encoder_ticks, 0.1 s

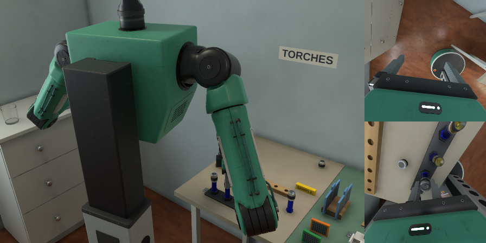R joints -23 25 -21 132 13 -100 101, 261 -221 870, 0 0 -100, -93 -36 0, 27. L joints 3 44 5 110 47 -110 10, 453 479 993, 0 0 -100, 0 -100 0, 110. Torso joints 816. Base. Camera -763 -580 1661, 79 42 -44, 45 -89 -4
1787,2335,1811,3545,2200,911,3200,27,2077,2544,2108,3294,2578,796,2165,110,816,0,0,2048

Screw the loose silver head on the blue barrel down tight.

1773,2296,1837,3544,2175,901,3262,21,2076,2544,2109,3294,2578,796,2165,110,816,0,0,2048
